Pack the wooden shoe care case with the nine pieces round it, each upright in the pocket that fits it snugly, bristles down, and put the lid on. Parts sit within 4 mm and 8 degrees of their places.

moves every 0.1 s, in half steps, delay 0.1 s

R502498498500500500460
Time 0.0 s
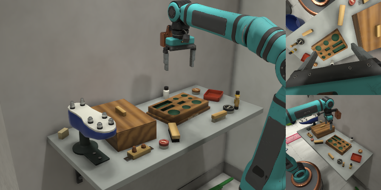C522 R541598552500600500408500461110

R500500492500500500460
R495502482502498502460
R488508464504496502470
R481514445506492504500
R472526423510488504500
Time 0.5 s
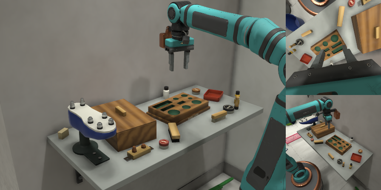C522 R540599548499600501408500460057

R468538405512486505500
R463548392516482509500
R461556386517480511500
R459566386517478513500
R459574388517476513500
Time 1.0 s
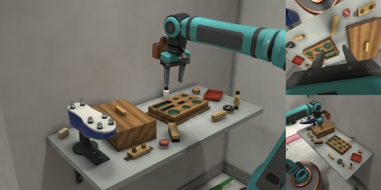C522 R532609528494599511414501449057

R461586394517476513500
R465594399517476515500
R470604411517478515500
R475612425515478515500
R479614441513480513500
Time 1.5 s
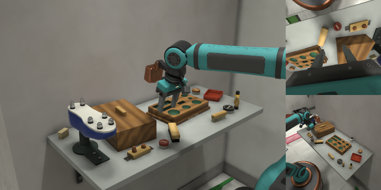C522 R524628507482596522424501435057

R484608457511482514500
R489592472508486510500
R493574484506490508500
R496552492504494506500
R500532496502496504500
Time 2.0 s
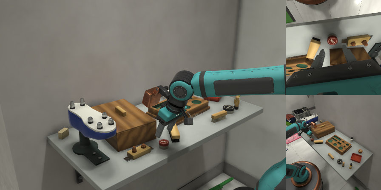C522 R521648500473593526431501427057

R500516498
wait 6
R500498498
hold
hold
hold
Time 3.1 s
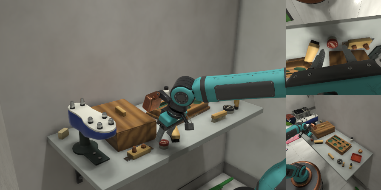C522 R522651499471592527432500426057

R498510500
R498520500
R498528500
R500528500
R500524500
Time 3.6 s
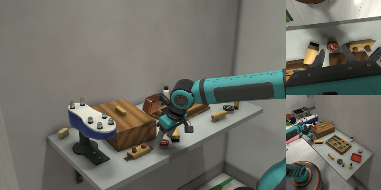C522 R521655500471592527432500426057

R500518500
hold
R500504498
hold
R500500498500500500460
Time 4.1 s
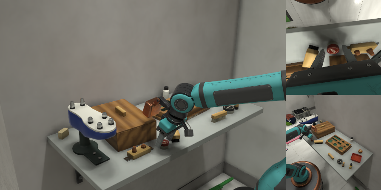C522 R521658500471592527432500426057

R498498500500500500460
R498498500500500500460
R498498500500500500490
R500498498500500500490
R500498498500500500490
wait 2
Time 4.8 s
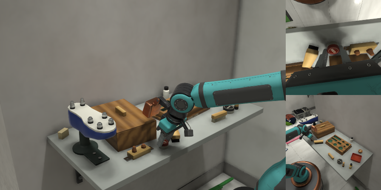C522 R521658500471592526432500427038

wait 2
R500488500
R500476500
R502452504500502500500
R507436514500504500500
R520428545500510500500
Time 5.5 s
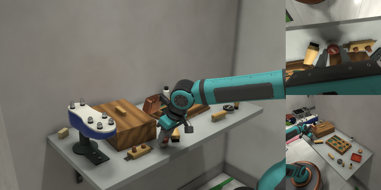C522 R522653500471592526432500427038

R534436577500514500500
R545450602500520500500
R549464612502520500500
R552474620502522498500
R554482624502524498500
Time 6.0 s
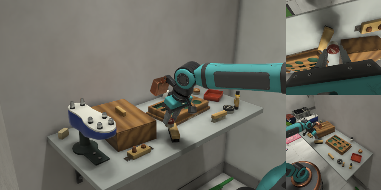C522 R529642517474592529424499435038

R556488630502526498500
R558492633502526498500
R560496635502526498500
R560500635502526498500
R558504629502524498500
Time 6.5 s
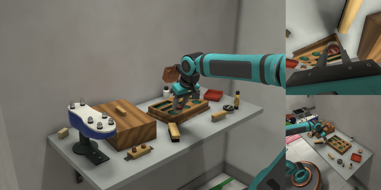C522 R541640545480592533414499449038

R553508618502522500500
R545512600502516500500
R536516578502514500500
R524518553
R513520527
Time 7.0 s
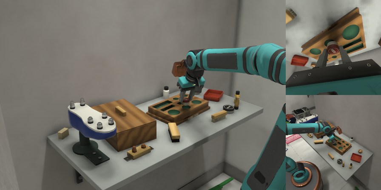C522 R551642567484592535408499461038

R506516510
R502512500
hold
hold
hold
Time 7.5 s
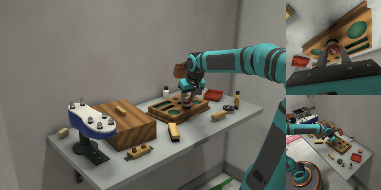C522 R552645569485592536407500462038

hold
R500502498
R500508496
R500514496
R502518496
R502524498
R502528498
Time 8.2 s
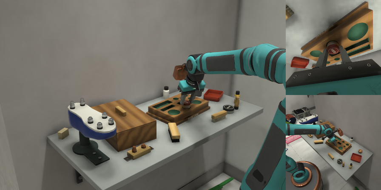C522 R552647569485592536407500462038

R500524498
hold
hold
hold
R500504498498500498516
R500498498
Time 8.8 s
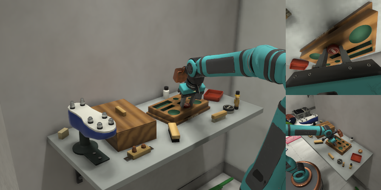C522 R552650569485592537407500462038

hold
R502494498
hold
hold
hold
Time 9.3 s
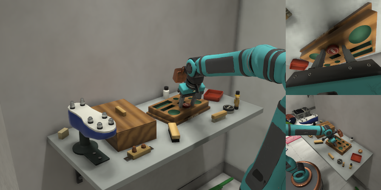C522 R552650569486592536407500462054

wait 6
R502486498
R506476498
R524466503502506502500
R548464508502512502500
R583470514502520500500
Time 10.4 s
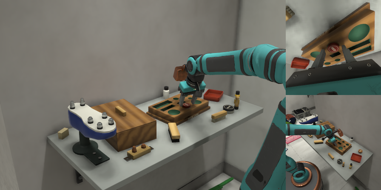C522 R553647569486592536407500463054

R611478517500526500524
R631488520500532500500
R641496522502536500500
R643504523502536498500
R641512524502536498500
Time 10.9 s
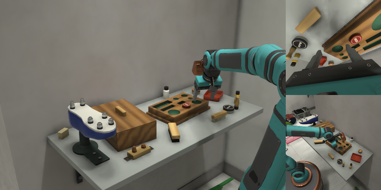C522 R575643573491592539402499481078

R629518520502532498500
R613526517502528498500
R585530512502522498500
R558532509500516498500
R532526505
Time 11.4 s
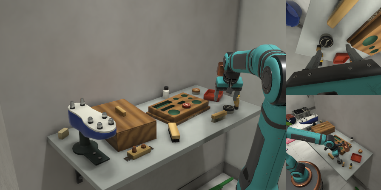C522 R601647577500591541400499503078

R516520501500504498500
R506510498502502498500
hold
hold
hold
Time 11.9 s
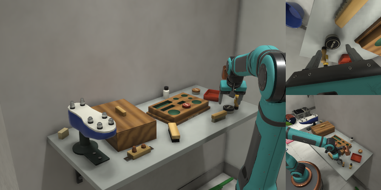C522 R605651578503591541400500508078

R500508498
R500520498
R500528498
R500528500
R500522500
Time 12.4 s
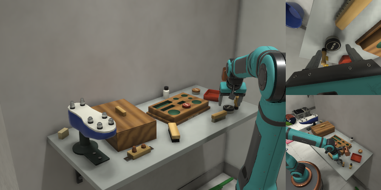C522 R605654578503591541400500508078

R500518498
hold
hold
hold
R500498500500500500460
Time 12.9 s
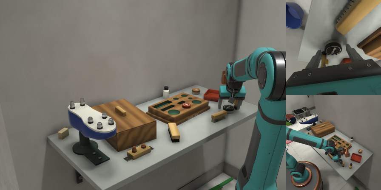C522 R605658578503591541400500508078

R500498500500500500460
R500498498500500500460
R500498498500500500460
R500498498500500500490
R500498498500500500490
R502498498500500500490
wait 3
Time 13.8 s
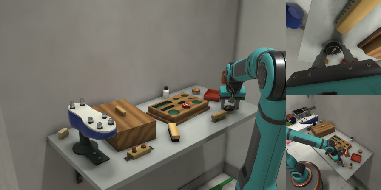C522 R605658578503591541400500508053

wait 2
R500488498
R498474498
R490452496500498500500
R480436491500494500500
R453426482500488500500
R425424473500486500500
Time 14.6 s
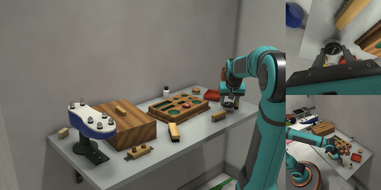C522 R604652578503591541400500507053

R398432465500482500500
R380446459500482500500
R370460456500478502500
R366472454500478502500
R364482452500478502500
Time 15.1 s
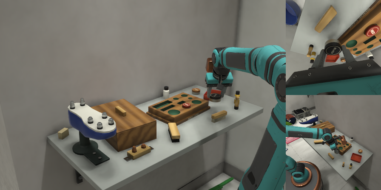C522 R583639571499591541400501495053

R364490452500478502500
R364498452500478502500
R366504454498480502500
R376512458498482502500
R390520463498484502500
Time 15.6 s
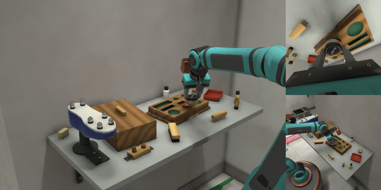C522 R555637561493591541402501479053

R415528470500488502500
R439532477500492502500
R465530486
R484526493
R496516498
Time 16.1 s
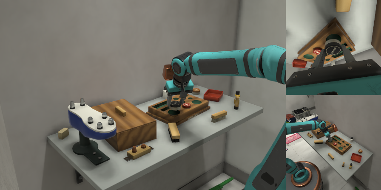C522 R537643556489591539404501471053

R500508498500498500500
hold
hold
hold
R500502500
R500508500
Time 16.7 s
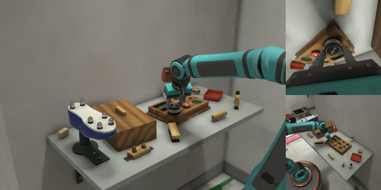C522 R536645556488591539404500470053

R502514498
R502518498
R502524498
R500528498
R500522498
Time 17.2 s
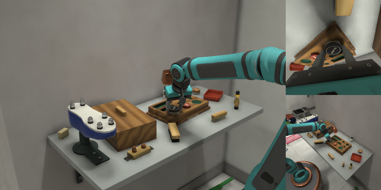C522 R536648556488591539404500470053

hold
hold
R502504498498500500515
R502498498
R500494498
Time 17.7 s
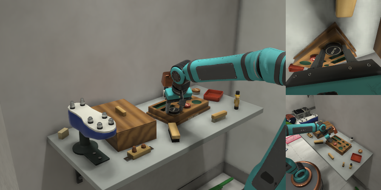C522 R536650556488591539404500470066

R500492498
hold
hold
hold
hold
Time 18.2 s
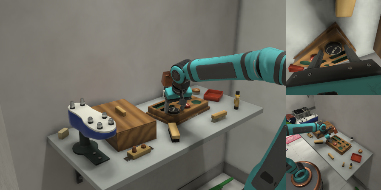C522 R536650556488591539404500470068

hold
R500488498
R500478496
R499466480502504500500
R498462460502508500500
R495468430500512500500
R494478406500516500490
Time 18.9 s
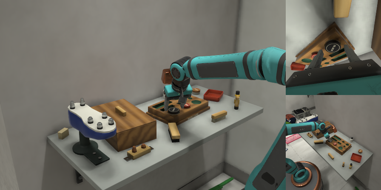C522 R536645553489591539404500472068

R493490388498518500500
R493498384500520500500
R491508392498520500500
R492516404498518500500
R493524426498512500500
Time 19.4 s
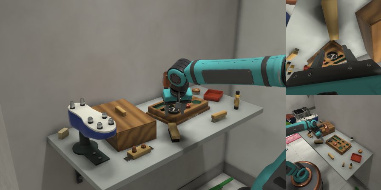C522 R534643532494591541401501485058

R496528448498508500500
R499524470
R499516486498504502500
R500508494
hold
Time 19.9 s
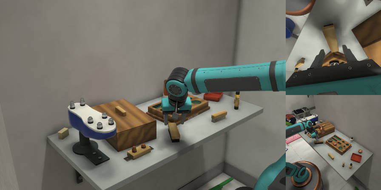C522 R534648521497591540400500491058

R500500498500500500500
hold
hold
R500510498
R500522500
R500534500
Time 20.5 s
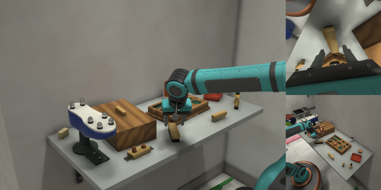C522 R534649521497591540400500492058

R500538500
R500532498
R500524498
hold
hold
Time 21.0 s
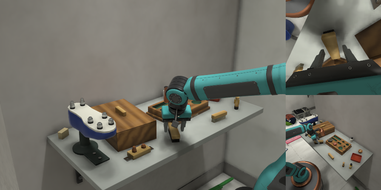C522 R534656521497592540400500492058

hold
R500500498500500500460
R500500498500500500460
R500500498500500500460
R500498500500500500490
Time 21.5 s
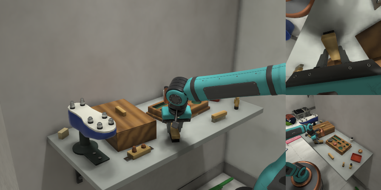C522 R534657521497592540400500492033

R500498500500500500490
R500498500500500500490
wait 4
R500488498
R500476498
R500452500500504500500
R498434508500510500500
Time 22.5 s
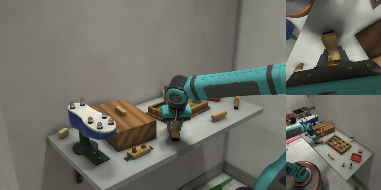C522 R534655521497592540400500492033

R495420530500522500500
R491418556500532498500
R486430583502542498500
R485446599502546498500
R485464607502548500500
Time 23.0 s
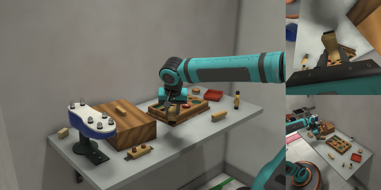C522 R532639531505592540401500512033

R485474611502548500500
R485484611502550500500
R485492609502550498500
R483498609502548498500
R483504609502546498500
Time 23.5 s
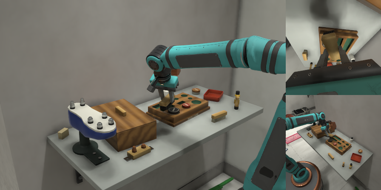C522 R529635554518592536411500546033

R485510605500542500500
R488518597500538500500
R491528574500532500500
R494532554502524500500
R497530530502514500500
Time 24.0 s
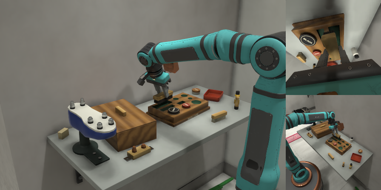C522 R526639575528592528428501570033

R501524512
R502516500
R500508498
hold
hold
